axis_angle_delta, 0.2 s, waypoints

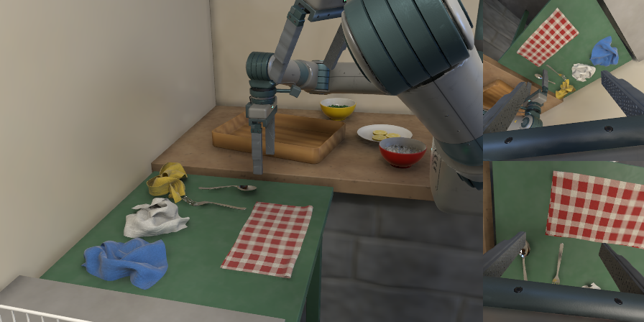R 550 -144 162, 1 0 -100, 0 100 0, 128. L 388 175 491, 39 -27 -88, 58 82 0, 128. Base. Camera 241 1066 694, 27 -88 -39, -96 -28 -4

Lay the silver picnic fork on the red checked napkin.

right position: 2.4 0.1 -1.6; gripper: 8.8
left position: 0.0 0.0 0.0
base: 0.0 0.0 0.0
